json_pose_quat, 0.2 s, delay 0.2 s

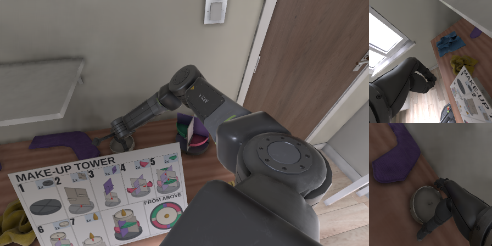R 586 -275 21, 0 0 -100, 97 -25 0, 96, tips 15 -30 112, 21 123 113, 4 123 115, -12 121 113, -28 114 95. L 412 74 382, 0 0 -100, -52 -85 0, 0, tips 14 -40 123, 23 -47 125, 7 -50 125, -10 -41 61, -21 -40 55. Base. Head -52 45. Camera 45 -66 673, 43 -55 -71, -79 -61 1
{"right": {"position": [0.586, -0.275, 0.021], "rotation": [0.000, 0.791, 0.612, 0.001], "gripper": 0.096, "thumb": [0.015, -0.030, 0.112], "index": [0.021, 0.123, 0.113], "middle": [0.004, 0.123, 0.115], "ring": [-0.012, 0.121, 0.113], "little": [-0.028, 0.114, 0.095]}, "left": {"position": [0.412, 0.074, 0.382], "rotation": [0.002, 0.963, -0.270, 0.000], "gripper": 0.000, "thumb": [0.014, -0.040, 0.123], "index": [0.023, -0.047, 0.125], "middle": [0.007, -0.050, 0.125], "ring": [-0.010, -0.041, 0.061], "little": [-0.021, -0.040, 0.055]}, "base": [0.000, 0.000, 0.000], "head": [-0.910, 0.790]}

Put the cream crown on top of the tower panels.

{"right": {"position": [0.586, -0.275, 0.016], "rotation": [0.001, 0.791, 0.612, 0.002], "thumb": [0.015, -0.024, 0.116], "index": [0.021, 0.114, 0.119], "middle": [0.004, 0.115, 0.120], "ring": [-0.012, 0.113, 0.118], "little": [-0.028, 0.105, 0.102]}, "left": {"position": [0.412, 0.074, 0.383], "thumb": [0.015, -0.044, 0.122], "index": [0.024, -0.050, 0.125], "middle": [0.007, -0.049, 0.125], "ring": [-0.010, -0.042, 0.060]}}
